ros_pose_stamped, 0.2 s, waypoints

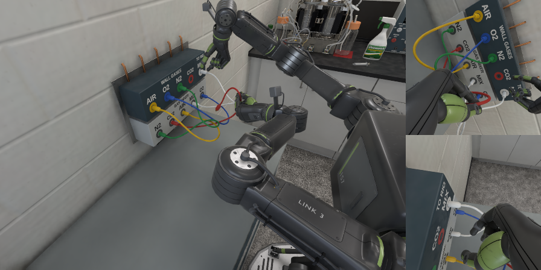R 585 -384 344, 56 27 -79, -32 -80 -51, 17, tips 15 25 124, 15 69 125, 6 44 74, -10 40 66, -22 39 60. L 420 -283 301, 46 -89 4, -80 -40 44, 0, tips 15 -43 125, 18 -53 126, 7 -45 63, -11 -43 56, -22 -42 51. Base. Camera 306 371 694, 28 -69 -66, -94 -35 -4
right_pose: {position: {x: 0.5852, y: -0.3840, z: 0.3437}, orientation: {x: -0.915, y: 0.235, z: -0.250, w: 0.213}}
right_gripper: {position: 0.0166}
right_thumb: {thumb_x: 0.0150, thumb_y: 0.0248, thumb_z: 0.1245}
right_index: {index_x: 0.0155, index_y: 0.0688, index_z: 0.1250}
right_middle: {middle_x: 0.0063, middle_y: 0.0439, middle_z: 0.0741}
right_ring: {ring_x: -0.0101, ring_y: 0.0404, ring_z: 0.0658}
right_little: {little_x: -0.0216, little_y: 0.0386, little_z: 0.0596}
left_pose: {position: {x: 0.4201, y: -0.2826, z: 0.3006}, orientation: {x: 0.660, y: -0.216, z: 0.515, w: 0.503}}
left_gripper: {position: 0.0000}
left_thumb: {thumb_x: 0.0150, thumb_y: -0.0435, thumb_z: 0.1252}
left_index: {index_x: 0.0176, index_y: -0.0525, index_z: 0.1259}
left_middle: {middle_x: 0.0066, middle_y: -0.0451, middle_z: 0.0627}
left_ring: {ring_x: -0.0105, ring_y: -0.0433, ring_z: 0.0556}
left_little: {little_x: -0.0219, little_y: -0.0416, little_z: 0.0506}
base: {forward: 0.0000, left: 0.0000, turn_left: 0.000}

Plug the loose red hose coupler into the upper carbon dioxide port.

right_pose: {position: {x: 0.5824, y: -0.3823, z: 0.3411}, orientation: {x: -0.914, y: 0.245, z: -0.239, w: 0.216}}
right_gripper: {position: 0.0172}
right_thumb: {thumb_x: 0.0150, thumb_y: 0.0246, thumb_z: 0.1247}
right_index: {index_x: 0.0153, index_y: 0.0690, index_z: 0.1250}
right_middle: {middle_x: 0.0065, middle_y: 0.0440, middle_z: 0.0737}
right_ring: {ring_x: -0.0102, ring_y: 0.0404, ring_z: 0.0655}
right_little: {little_x: -0.0211, little_y: 0.0387, little_z: 0.0590}
left_pose: {position: {x: 0.4198, y: -0.2828, z: 0.3006}, orientation: {x: 0.660, y: -0.216, z: 0.514, w: 0.503}}
left_thumb: {thumb_x: 0.0168, thumb_y: -0.0662, thumb_z: 0.1158}
left_index: {index_x: 0.0204, index_y: -0.0288, index_z: 0.1150}
left_middle: {middle_x: 0.0066, middle_y: -0.0443, middle_z: 0.0634}
left_ring: {ring_x: -0.0103, ring_y: -0.0430, ring_z: 0.0555}
left_little: {little_x: -0.0212, little_y: -0.0408, little_z: 0.0513}
